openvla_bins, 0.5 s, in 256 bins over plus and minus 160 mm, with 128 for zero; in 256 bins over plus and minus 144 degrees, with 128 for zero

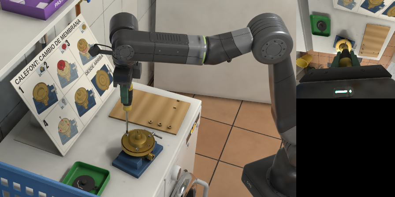R -65 -10 1384, -1 75 66, 14 -65 74, 29. Camera 1152, 1 -75 -66

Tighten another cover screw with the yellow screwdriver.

128 133 132 127 151 149 45
